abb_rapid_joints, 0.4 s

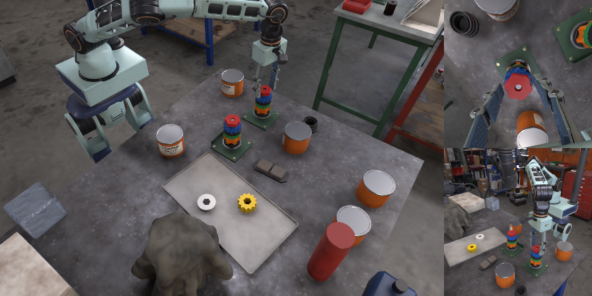R joints -8 57 56 64 -45 79 -115, 548 351 143, 0 1 -100, -14 -99 -1, 60. Torso joints 434. Base. Camera 1063 -385 851, -46 46 -76, 71 70 -1
MoveAbsJ [-7.7,57.4,55.9,64.3,-45.4,78.5,-114.8], vmax, fine, tool0;
g_MoveTo 59.5;
Set_torso [434.2];
Set_base [0.0,0.0,0.0];

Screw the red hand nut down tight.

MoveAbsJ [-7.5,57.7,56.5,64.3,-46.0,78.7,-119.8], vmax, fine, tool0;
g_MoveTo 39.5;
Set_base [-0.1,-0.1,0.0];
